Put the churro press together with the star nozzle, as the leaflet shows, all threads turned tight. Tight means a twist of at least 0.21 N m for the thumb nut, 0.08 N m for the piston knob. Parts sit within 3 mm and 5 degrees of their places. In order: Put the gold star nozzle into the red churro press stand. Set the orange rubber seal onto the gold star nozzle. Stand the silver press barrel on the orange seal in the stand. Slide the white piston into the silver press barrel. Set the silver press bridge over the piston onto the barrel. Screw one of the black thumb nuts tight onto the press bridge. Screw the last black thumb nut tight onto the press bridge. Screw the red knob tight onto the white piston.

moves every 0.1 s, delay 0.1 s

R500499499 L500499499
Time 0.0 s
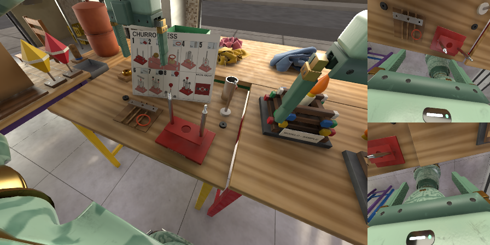C549 R548539278500600500592500461110e607498238 L471541341500600501592500460110e407509314 E524549

R500497499 L500497499
R499493498e499494498 L499492499e499489496
R499487498e497487496 L499486498e499480492
R499480498501500500500e496481494 L499479497501500500500e500474491
R499475498e495477493 L499476498e501471491
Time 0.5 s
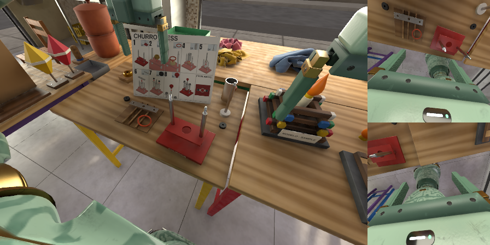C549 R549538280500600500592500461110e607497239 L472540342500600501592500460110e408506313 E524549

R500471499e494473492 L500471499e502468490
R500473499e494474492 L500472499e502470491
R500477499e495476493 L500476499e501474492
R500479499e495478494 L500479500e501476493
R500480500e496479495 L500480500e501477494
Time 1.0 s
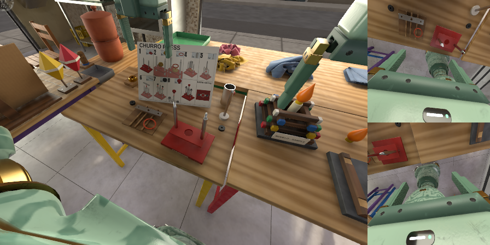C549 R551537285500600500592500461110e607496240 L474539348500600501592500460110e412503314 E524549

R500478500e495477495 L500478499e501476494
R500477500e495476494 L500477500e501475494
R500477499e495476495 L499477500e501475494
R500477499e495476495 L500477500e501475494
R500477500e495476495 L500477500e502475494
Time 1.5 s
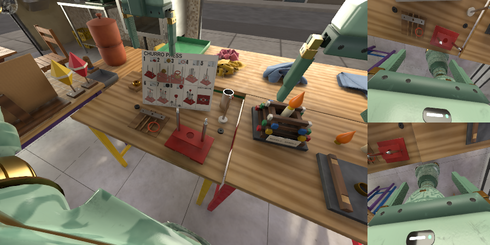C549 R553538291500600500592500461110e607498243 L476540353500600501592500460110e415504317 E524549

R500478500e495477496 L500478500e502476495
R500478500e496477496 L500479500e502477495
R501478500e495476496 L500478500e502476495
R501480500e496478497 L500480500e502477496
R500484500e497480498 L501484500e501480497
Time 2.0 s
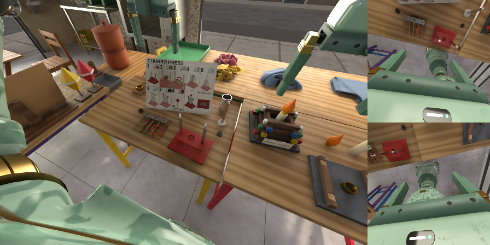C549 R555539295500600500592500461110e606496244 L478541357500600501592500460110e419502318 E524549

R500490501500500500500e498486499 L501490501e501486498
hold
hold
hold
hold
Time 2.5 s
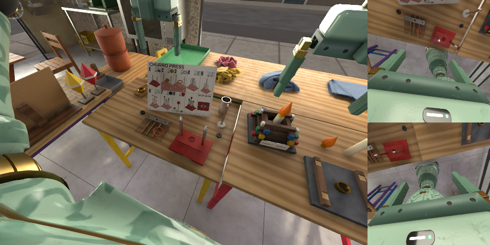C549 R556541296500600500592500461110e606497245 L479543359500600501592500460110e419502319 E524549

hold
hold
B500505497
B501512492
L498500500 B503520487
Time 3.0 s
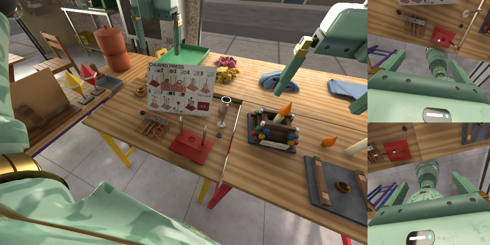C549 R556541296500600500592500461110e607497245 L479542359500600501592501460110e419502318 E524549

B504528483
L498500501499500500500 B505535478
B505542474
B506548470
B507553466
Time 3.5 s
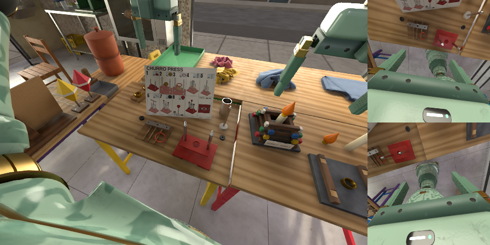C549 R556541296500600500592500461110e606497245 L479542359500600500592500460110e419502319 E524549

L499500500 B509557464
B509560462
B509561461
B509562461
B509562461
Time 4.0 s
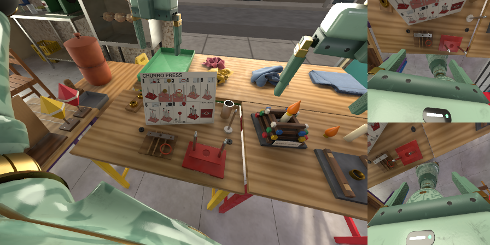C549 R556540296500600500592500461110e609497245 L479543359500600500592500460110e421502316 E524549

B509561462
B508558464
B507554466
B507549469
B506543473
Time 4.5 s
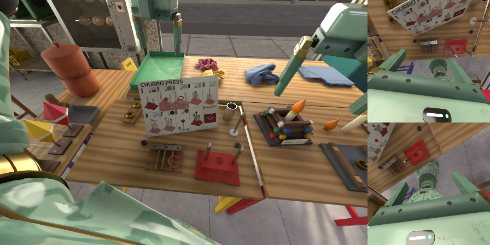C549 R556540296500600500592500461110e609497245 L479543359500600500592500460110e421502317 E524549

B505537477
B504530481
B503522486
B502514491
B501507496
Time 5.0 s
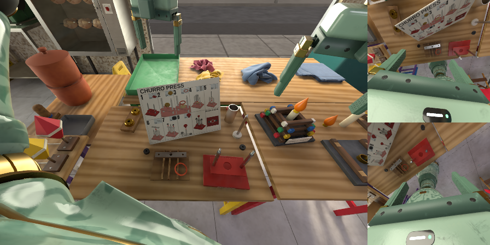C549 R556540296500600500592500461110e607497245 L479543359500600500592500460110e420502319 E524549

hold
hold
hold
hold
R508501496500521500469 L487502503500501500460
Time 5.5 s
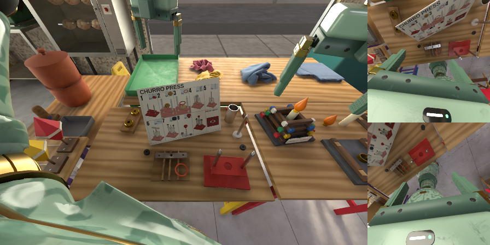C549 R556541296500600500591500458110e607497245 L478543359500600500592500460110e420502319 E524549

R517504492500541500500 L473506507500502500460
R521507489500551500500 L462514510500503500466
R520510490500552500500 L457521511500504500500
R519512491500553500500 L456528512500504500500
R518514492500553500500 L458532511500504500500
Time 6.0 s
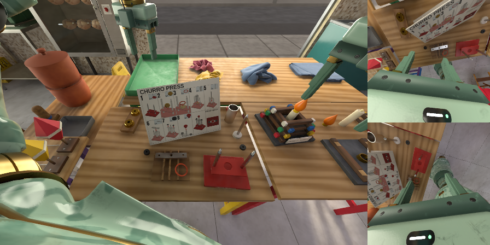C549 R566545292500600500531500405079e614502239 L460551364500600500589500455068e406511317 E524549

R518515492500553500500 L461535510500503500500
R517516492500553500500 L463537509500504501500
R517516492500553500500 L465539509500504501500
R516516492500553500500 L467541509500504500500
R516517492500552500500 L468542508500504500500
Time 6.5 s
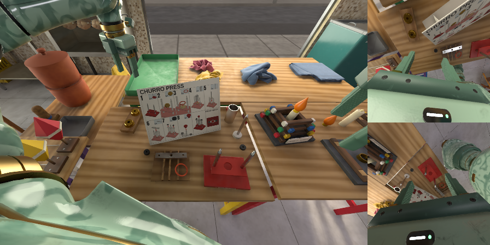C549 R576554288500600500432500427079e621510233 L439574369500600500586500448068e395525314 E524549

R516517493500552500500 L470543508500504500500
R516517493500553500500 L472544507501503500500
R516517492500553500500 L473546507501503500500
R516517492500552500500 L475547506500504500500
R516516492500552500500 L478547506500504500500
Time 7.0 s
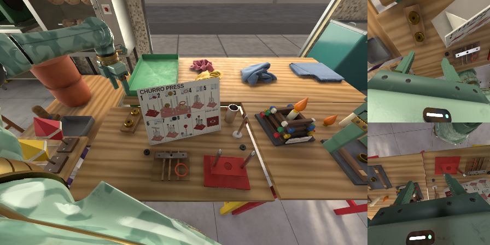C549 R584563285500600500400500504079e626519226 L426596373500600499582500443068e390535311 E524549

R517515492500553500500 L480548505501504500500
R518515491500553500500 L482549505501504500500
R519513491500553500500 L484550504501503500500e504513503
R520511491500552500500 L487551503501503500500e508515507
R521508491499551500500 L490551503501504500500e510517507
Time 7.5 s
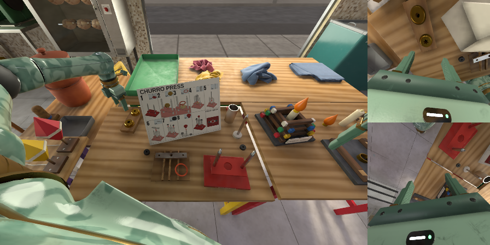C549 R593570281500600501446499584079e630527218 L417622375500600499578500437068e391543312 E524549

R519505491499546499500 L493549502501504500500e512519508
R512502494500529499500 L497543501e513518508
R504500497500511500500 L499536500
L500526500
L501518500
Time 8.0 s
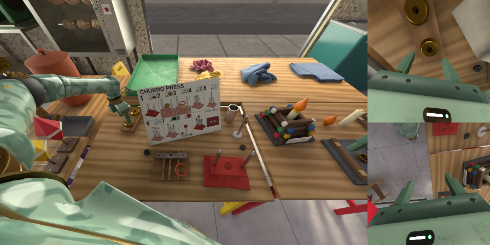C549 R599571278500600500488500599079e631529214 L415643376500600500576500435068e397552316 E524549

L502509500
hold
L500500500500501500500
hold
hold
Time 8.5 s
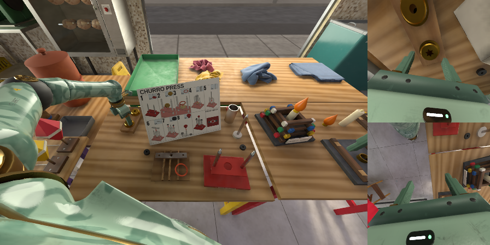C549 R599571279500600500488500599079e630529214 L415646376500600500575500434068e399553316 E524549

L503507503
L506514505500499499500
R500500500 L505516504
L501514501
L499508500
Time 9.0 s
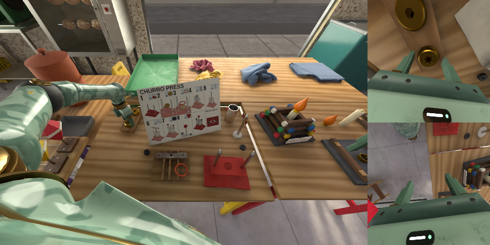C549 R599571279500600500488500599079e630529214 L416653377501600499576499435068e403558318 E524549

hold
L500499500
L500499500500500501460
L500499500500500501460
L500499500500500500460
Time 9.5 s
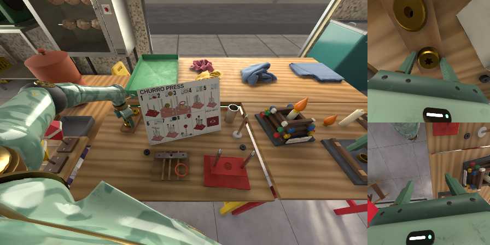C549 R599571279500600500488500599079e630529214 L416653378500600500576500435048e404558318 E524549

L500499500501500500490
L500499499501500500490
L500500499500500500490
hold
hold
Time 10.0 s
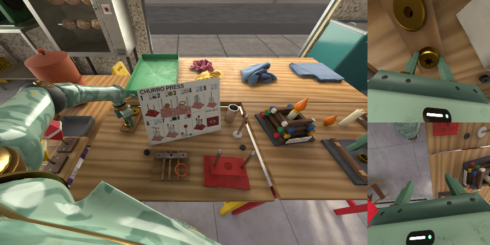C549 R599571279500600500488500599079e630529214 L416653377500600500576500435048e404558318 E524549

hold
hold
L500485500
L500469500
L499454500
L500447499
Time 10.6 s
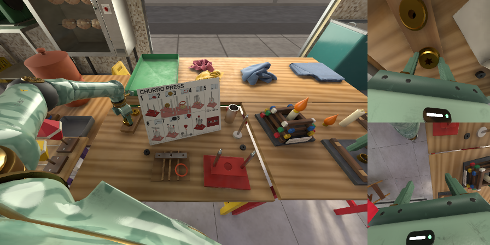C549 R599571279500600500488500599079e631529214 L416642377500600500576500435048e398552316 E524549

L500445500e483473492
L501445501e486476492
L501446500500501499500e488479493
L501445500
L504446497
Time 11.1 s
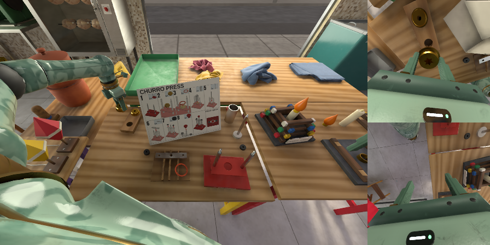C549 R599571279500600500488500599079e631529214 L416615377501600501575500434048e391540312 E524549

L509447495
L518451492
L525454488499501500500
L531459484
L536464482
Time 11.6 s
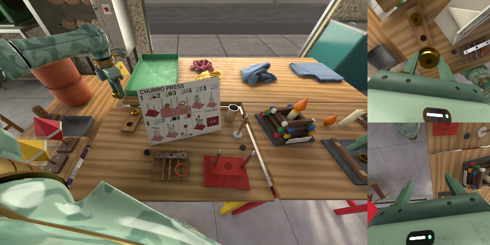C549 R599571279500600500488500599079e631529214 L428589371500600500575500434048e389534310 E524549

L540469479
Re501500500 L542474478e509486506
L543478477e511485507
L545480477
L546483476500501500500
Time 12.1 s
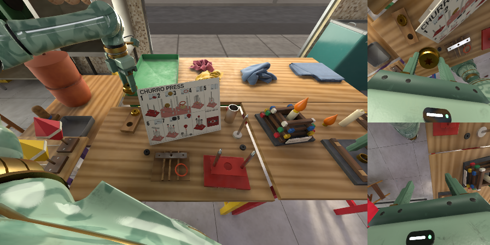C549 R599571279500600500488500599079e631529214 L448579361500600500575500433048e393527313 E524549

L546486475
L546488475
L547490475
L547493475
L547494475
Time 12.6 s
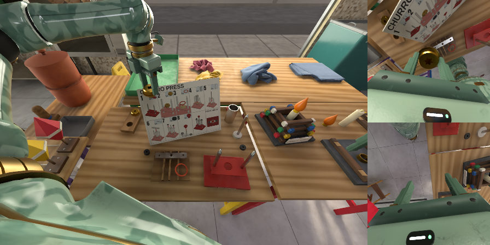C549 R599572279500600500488500599079e630529214 L474574348500600500574500433048e405521320 E524549

L547495475
L547497475
L547499475500501499500
L546501475
L546502475
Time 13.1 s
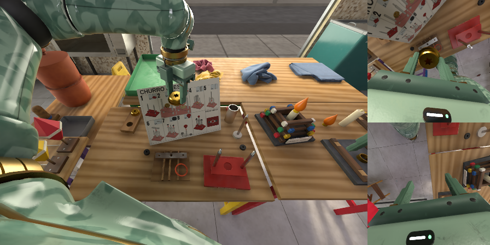C549 R599572279500600500488500599079e630529214 L499574335500600500574500432048e424515326 E524549

L546503475
L547505475
L546507475500501500500
L546510476
L545511476
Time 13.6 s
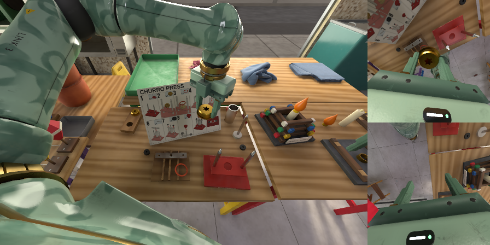C549 R599572279500600500488500599079e630529214 L520578324499600500573500432048e449514327 E524549

L544514477
L543517477
L541522478
L538528480
L529536485
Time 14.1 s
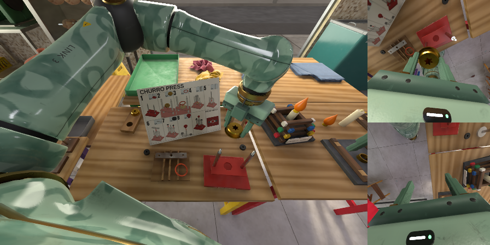C549 R599572279500600500488500599079e630529214 L542589312499600500573500432048e472520323 E524549

L519543490500501499500
L509547495
L502547498
L499541500
L499534500
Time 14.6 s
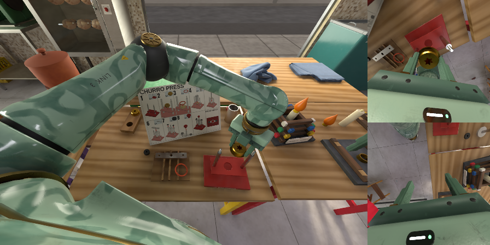C549 R599572279500600500488500599079e630529214 L547614309500600499572500431048e479536322 E524549

L500524500
L500515500
L499507500
L499503500
hold
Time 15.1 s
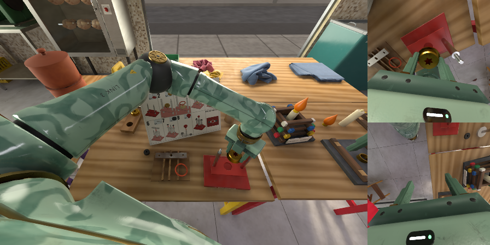C549 R599572279500600500488500599079e630529214 L547621310500600500572500431048e480541322 E524549

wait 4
L499498499
hold
hold
hold
L498508497
L497519496
L497524496
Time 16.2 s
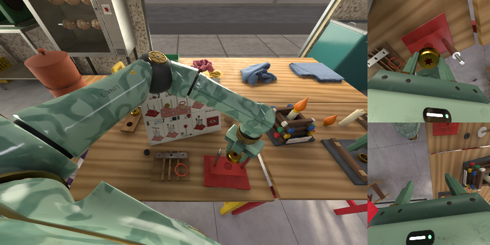C549 R599572279500600500488500599079e630529214 L547623309500600500572500431048e480544321 E524549

L499522498
L499520499
L499518500
L500514500
L500511499
